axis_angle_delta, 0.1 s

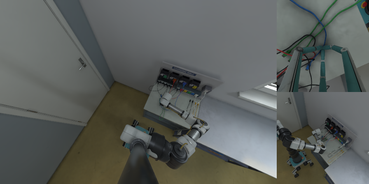R 494 -92 771, 7 3 -100, -35 94 0, 2, tips 0 -7 199, 6 3 199, -7 4 199. Base. Camera 36 19 1943, 38 18 -91, 41 -91 0

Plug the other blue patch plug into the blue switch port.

position: -3.2 0.2 -0.3; rotation: 0.01 0.01 -1.00 8.1; gripper: 0.4; thumb: 0.0 0.0 0.0; index: 0.2 0.2 0.1; middle: 0.0 0.1 0.0
base: 0.0 0.0 0.0
